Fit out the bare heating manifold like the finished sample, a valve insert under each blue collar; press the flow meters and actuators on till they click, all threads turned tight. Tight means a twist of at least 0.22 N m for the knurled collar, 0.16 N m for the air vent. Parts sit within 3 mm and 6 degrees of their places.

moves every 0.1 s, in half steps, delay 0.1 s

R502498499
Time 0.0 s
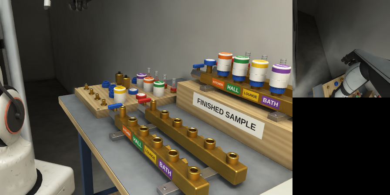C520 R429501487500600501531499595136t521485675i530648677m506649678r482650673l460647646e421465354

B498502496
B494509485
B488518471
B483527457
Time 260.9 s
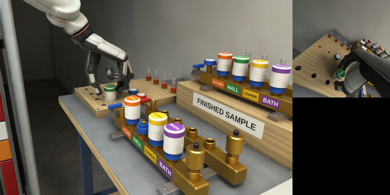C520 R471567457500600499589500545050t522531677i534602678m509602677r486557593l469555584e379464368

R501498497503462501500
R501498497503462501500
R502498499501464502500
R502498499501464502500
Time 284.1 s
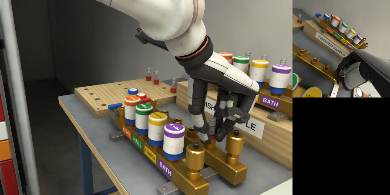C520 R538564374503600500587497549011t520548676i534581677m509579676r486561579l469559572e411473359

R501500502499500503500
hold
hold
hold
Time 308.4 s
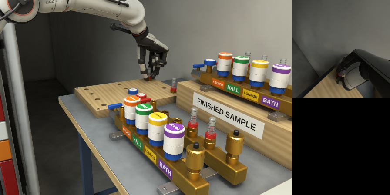C520 R506571521501600500565499576012t521549676i535582678m509582677r486557587l470558578e420499415

R499494498
R499484498t503522493r500501496l500501497
R499470496
R500458493
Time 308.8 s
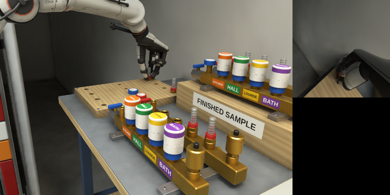C520 R506569521501600500565499576012t521549676i535582678m509582677r486559581l469559573e419499414

R501450487r499502499
R504448463
R509448436
R512458412t503524492i496487495m500489495r500501499
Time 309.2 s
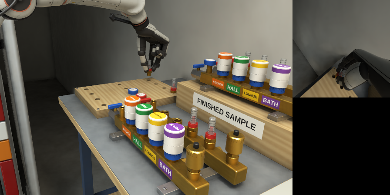C520 R506561518501600500565499576012t521549676i535582678m509582677r486560580l469560573e419496412

R511470400
R512482394t503522492m499490495
R513486392t504525491i497486495m499489495
R514492393t504529489i497484494m499487494
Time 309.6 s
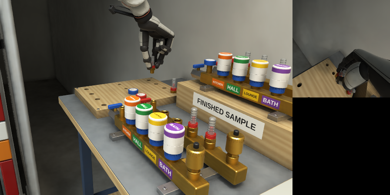C520 R510554495502600501565498576012t521548676i533582678m509582677r486561580l469560572e413481396

R514494393t504532487i497482493m499486493
R514498393
R512498394t504531488
R513498392
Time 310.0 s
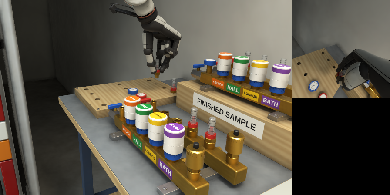C520 R513553472502600501565498576011t521550676i534582678m508582677r486561580l469560572e409475384

R514498393
R512498394
R514498393
R514498393
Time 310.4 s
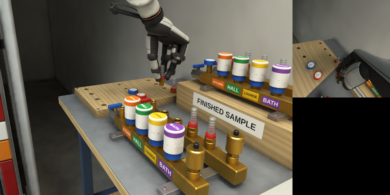C520 R516553452502600501565498576011t521549676i534582678m508582677r486561580l469560572e406472378

R514500396
R512500394
R513502392
R514502393
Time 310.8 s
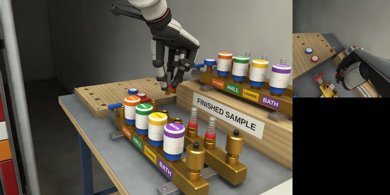C520 R519553429502600500565499576011t521549676i534582678m508582677r486561580l469560572e404470371

R513504399499500503500
R510506413
R508510427
R505514448
